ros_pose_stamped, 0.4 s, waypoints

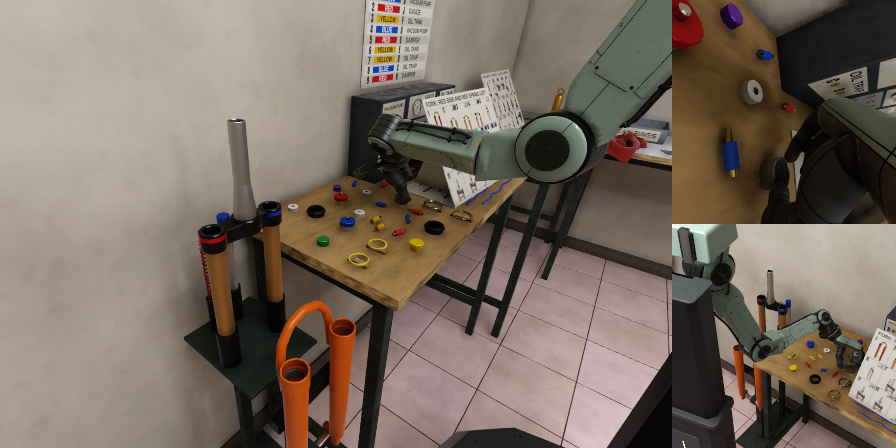R 500 -366 219, -42 -28 -87, 51 -86 3, 17, tips 23 30 129, 23 80 131, 8 52 84, -13 48 74. Base. Camera 300 551 622, 35 -80 -48, -91 -42 3
pose: {position: {x: 0.4995, y: -0.3661, z: 0.2191}, orientation: {x: 0.932, y: 0.253, z: -0.247, w: 0.082}}
gripper: {position: 0.0167}
thumb: {thumb_x: 0.0229, thumb_y: 0.0304, thumb_z: 0.1289}
index: {index_x: 0.0229, index_y: 0.0805, index_z: 0.1307}
middle: {middle_x: 0.0079, middle_y: 0.0518, middle_z: 0.0838}
ring: {ring_x: -0.0134, ring_y: 0.0483, ring_z: 0.0742}
base: {forward: 0.0000, left: 0.0000, turn_left: 0.000}

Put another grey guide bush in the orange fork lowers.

pose: {position: {x: 0.4995, y: -0.3662, z: 0.2341}, orientation: {x: 0.932, y: 0.252, z: -0.247, w: 0.082}}
gripper: {position: 0.0015}
thumb: {thumb_x: 0.0228, thumb_y: 0.0389, thumb_z: 0.1257}
index: {index_x: 0.0241, index_y: 0.0702, index_z: 0.1265}
middle: {middle_x: 0.0079, middle_y: 0.0516, middle_z: 0.0773}
ring: {ring_x: -0.0134, ring_y: 0.0495, ring_z: 0.0695}
base: {forward: 0.0000, left: 0.0000, turn_left: -0.001}
